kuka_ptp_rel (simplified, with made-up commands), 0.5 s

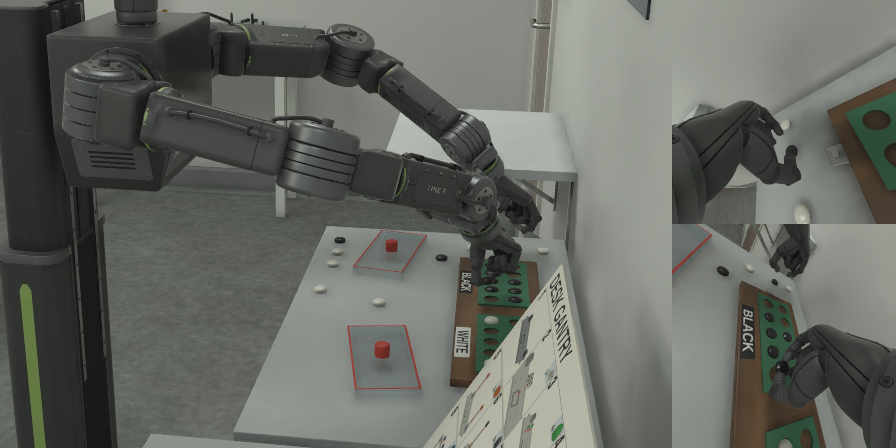R joints 82 13 -106 66 93 -34 -4, 601 44 822, -2 0 -100, 56 83 -1, 8, tips 15 24 91, 15 53 92, 6 37 54, -8 34 49, -18 33 44. L joints 85 44 -110 78 52 -49 75, 642 290 820, -1 -1 -100, -95 -30 1, 18, tips 14 -18 91, 14 -60 92, 6 -37 62, -8 -34 55, -18 -33 49. Torso joints 690. Base. Camera 588 -1481 1456, -14 93 -33, 99 16 1

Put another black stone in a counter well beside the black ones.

R: PTP_REL {A1 -0.27, A2 -0.61, A3 -0.97, A4 -0.58, A5 -2.68, A6 0.96, A7 4.66}
R: GRIP(0.0)
R: SET_middle({middle_x 0.0, middle_y 1.0, middle_z -1.0})
R: SET_ring({ring_x -0.9, ring_y 0.9, ring_z -0.7})
R: SET_little({little_x -0.3, little_y 1.0, little_z -1.1})
L: PTP_REL {A1 -1.57, A2 -0.55, A3 0.29, A4 -2.39, A5 -1.07, A6 0.80, A7 0.83}
L: GRIP(17.2)
